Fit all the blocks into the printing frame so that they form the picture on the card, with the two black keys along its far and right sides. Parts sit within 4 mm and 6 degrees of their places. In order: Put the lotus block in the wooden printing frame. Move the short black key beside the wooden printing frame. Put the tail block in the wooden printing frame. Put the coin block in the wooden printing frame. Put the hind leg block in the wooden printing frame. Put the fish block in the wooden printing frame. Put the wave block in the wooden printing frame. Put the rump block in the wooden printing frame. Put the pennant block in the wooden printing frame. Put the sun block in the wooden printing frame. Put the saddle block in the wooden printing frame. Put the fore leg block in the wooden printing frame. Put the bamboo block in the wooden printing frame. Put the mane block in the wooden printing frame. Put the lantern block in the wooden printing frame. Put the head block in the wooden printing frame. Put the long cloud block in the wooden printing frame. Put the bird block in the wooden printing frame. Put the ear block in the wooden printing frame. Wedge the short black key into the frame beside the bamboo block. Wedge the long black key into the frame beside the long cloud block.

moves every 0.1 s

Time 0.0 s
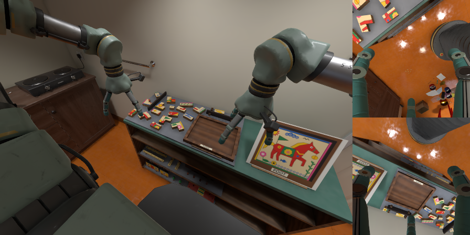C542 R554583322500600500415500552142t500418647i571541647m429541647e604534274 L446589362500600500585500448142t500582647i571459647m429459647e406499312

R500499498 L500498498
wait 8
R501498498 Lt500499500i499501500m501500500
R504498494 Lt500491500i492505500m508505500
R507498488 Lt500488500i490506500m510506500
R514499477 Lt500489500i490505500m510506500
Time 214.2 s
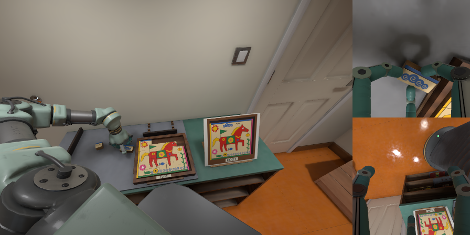C542 R614582232500600500415500552142t500418647i571541647m429541647e633549170 L426659357500600500554500584037t500527633i522487632m477485633e383562316

Lm508507495
hold
hold
L500496499
L500492499
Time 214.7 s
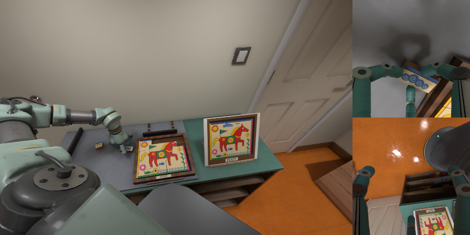C542 R614582232500600500415500552142t500418647i571541647m429541647e633549170 L426659357500600500554500584037t500527633i521487632m477485633e383562316

L500484499
L501477500m507508495
L505472501
L513472502500499500500
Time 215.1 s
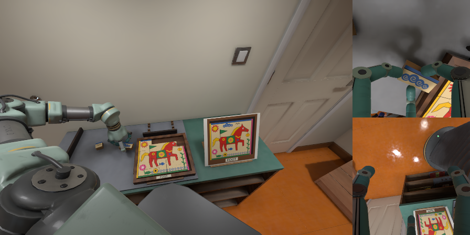C542 R614582232500600500415500552142t500418647i571541647m429541647e633549170 L427651357500600500554500584037t500528633i521487632m477486633e382560315

L525477505500497500500
L538484508500495500500i496502498m507508495
L551491511500493500500
L559496512500492500500e533526535
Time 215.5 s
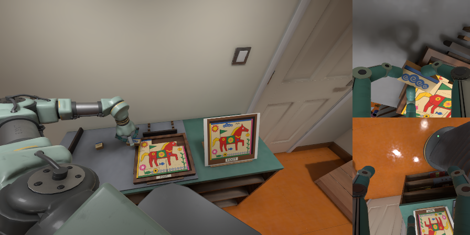C542 R614582232500600500415500552142t500418647i571541647m429541647e633549170 L440646360500600500549500587037t500528633i521487632m476486633e385563319

L563498513500492500500e539524538
L563499513500492500500
L559498512500492500500
L552499510500493500500i497502499m506509495
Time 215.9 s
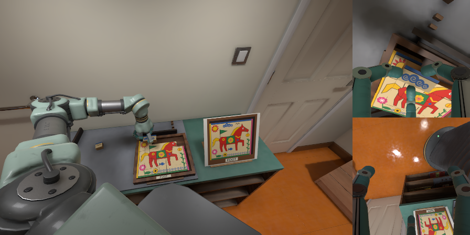C542 R613582232500600500415500552142t500418647i571541647m429541647e633549169 L461646365500600499540501592037t500528633i521487632m476486633e399571332

L538498508501495500500
L525499505501497500500
L512498503
L505499500
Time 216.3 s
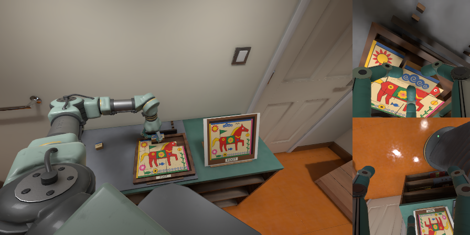C542 R613582232500600500415500552142t500418647i571541647m429541647e632549169 L470646367500600500536500593037t500528633i521487632m476486633e407574337

hold
hold
Lt500492496i498501500
hold
L498500500500501500500
